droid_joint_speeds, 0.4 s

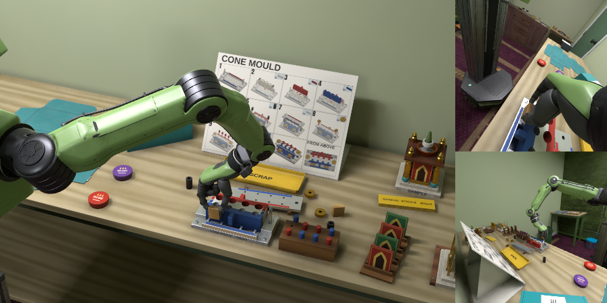R joints -57 137 84 61 50, 430 -352 79, -10 -5 -99, -17 98 -3, 13, tips 15 28 124, 15 67 125, 7 45 63, -10 43 56. Torso joints 633. Base. Camera -717 -1021 1180, 72 39 -57, 49 -87 1

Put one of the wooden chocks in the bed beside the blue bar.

[-0.05, 0.06, 0.05, -0.18, -0.03, 1.00, 0.000, 0.000, 0.000, 0.000, 0.000, 0.000, 0.000, 0.000, 0.000, 0.000, 0.000, 0.000, 0.003, 0.000, 0.000, 0.000]
